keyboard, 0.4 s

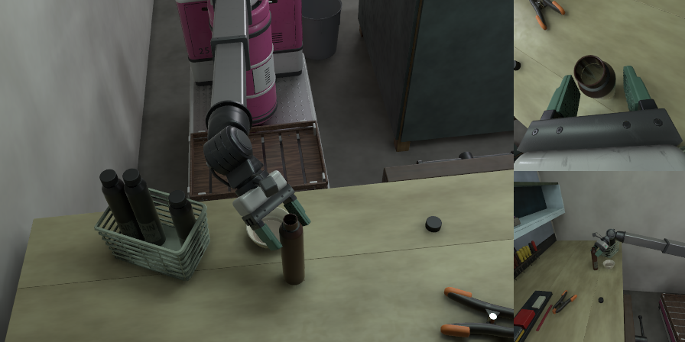R -16 862 587, 54 60 -59, -74 0 -68, 62. Camera 1015, -6 76 65, 100 8 0

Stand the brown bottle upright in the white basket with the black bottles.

> a9 r47 w9 i14 j13
